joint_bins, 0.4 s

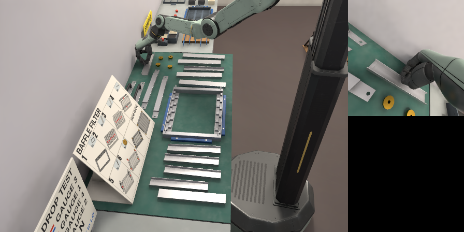R joints 28 42 42 26 -55 -46, 755 -267 20, 0 0 -100, 99 14 0, 0, tips 20 48 148, 31 65 149, 9 64 150, -13 48 76. Torso joints 711. Base. Camera 143 1144 976, 23 -70 -67, -96 -26 -6

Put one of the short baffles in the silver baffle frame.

130 122 158 129 102 127 0 128 128 128 128 128 128 128 128 128 128 128 125 128 128 128 128
